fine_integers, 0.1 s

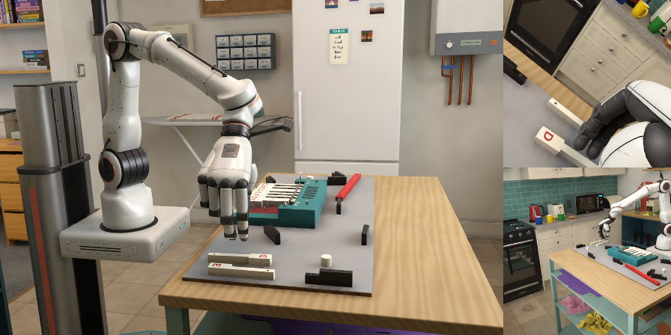R 496 -307 79, -1 2 -100, 5 -100 -2, 24, tips 21 44 177, 34 89 178, 9 89 178, -14 57 93, -30 55 85. Base. Camera 766 -1240 434, -24 94 -22, 97 24 -3
49612,-30719,7857,-31229,-721,165,2404,2081,4378,17650,3372,8892,17762,898,8932,17764,-1379,5661,9349,-3020,5520,8452,0,0,0

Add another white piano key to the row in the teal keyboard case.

49537,-33266,6797,-31435,-714,17,2390,2097,4369,17649,3370,8896,17760,896,8882,17763,-1381,5664,9333,-2995,5491,8412,-9,8,0
